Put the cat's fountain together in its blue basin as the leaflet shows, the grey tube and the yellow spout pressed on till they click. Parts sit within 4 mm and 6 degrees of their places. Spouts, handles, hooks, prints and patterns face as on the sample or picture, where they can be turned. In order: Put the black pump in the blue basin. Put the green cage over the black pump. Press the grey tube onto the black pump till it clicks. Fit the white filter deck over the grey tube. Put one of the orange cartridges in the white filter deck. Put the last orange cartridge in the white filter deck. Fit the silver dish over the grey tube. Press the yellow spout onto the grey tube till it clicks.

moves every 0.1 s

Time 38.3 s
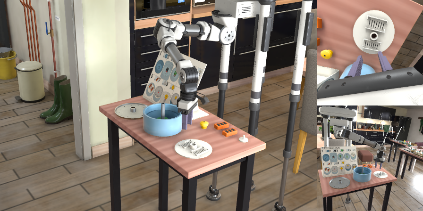C524 R535722676500600501455501411045e509635761

R524527466499520500500
R516527477499517500500
R507524489499512500500
R501515496499506500500
R500505499
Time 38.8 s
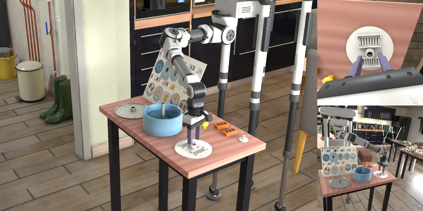C524 R540733668500600500436500424045e516643749

hold
hold
hold
R499502501
R499504502501500500500
R499506502
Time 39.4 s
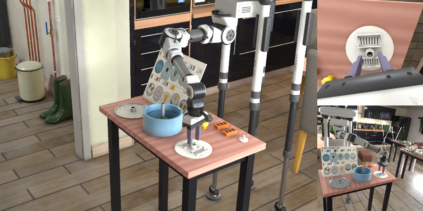C524 R540734668500600500436500423045e516644749

R499505501
R499505500
R499506500
R500511500
R500515500
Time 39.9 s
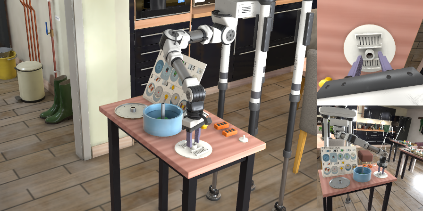C524 R540738668500600500436500423045e516646749

R500513500
R500506500
hold
R500500500500500500460
R500501500500500500460
